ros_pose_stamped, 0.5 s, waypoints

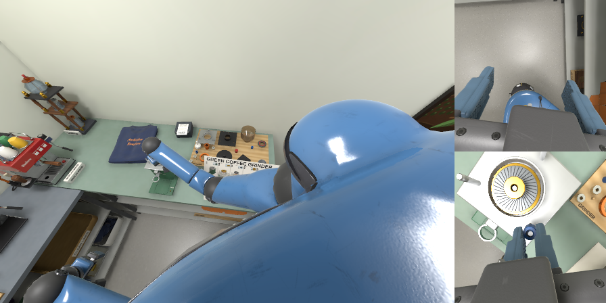R 637 -38 1022, 30 -2 -95, 9 -99 5, 16. L 375 386 1013, 29 18 -94, 50 -86 -1, 94. Base. Head -38 55. Camera 87 -45 1729, 45 -35 -82, -62 -79 0
right_pose: {position: {x: 0.6370, y: -0.0380, z: 1.0217}, orientation: {x: 0.987, y: 0.047, z: 0.151, w: 0.019}}
right_gripper: {position: 0.0165}
left_pose: {position: {x: 0.3754, y: 0.3865, z: 1.0132}, orientation: {x: -0.951, y: -0.255, z: -0.167, w: 0.048}}
left_gripper: {position: 0.0940}
base: {forward: 0.0000, left: 0.0000, turn_left: 0.000}
head: {pan: -0.663, tilt: 0.960}

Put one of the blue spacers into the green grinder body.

right_pose: {position: {x: 0.6374, y: -0.0408, z: 1.0057}, orientation: {x: 0.988, y: 0.043, z: 0.149, w: -0.005}}
right_gripper: {position: 0.0086}
left_pose: {position: {x: 0.3755, y: 0.3870, z: 1.0124}, orientation: {x: -0.953, y: -0.252, z: -0.162, w: 0.047}}
base: {forward: 0.0003, left: 0.0006, turn_left: 0.000}
